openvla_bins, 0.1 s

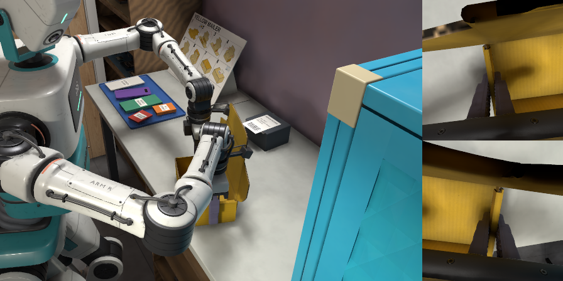R 4 204 1041, -2 83 56, 19 55 -81, 12. L -38 76 1203, -2 83 56, 19 56 -81, 9. Base. Camera 780, 2 -83 -56

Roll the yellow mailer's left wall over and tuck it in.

128 128 128 128 127 128 90 128 128 128 129 128 128 16 128 128 128
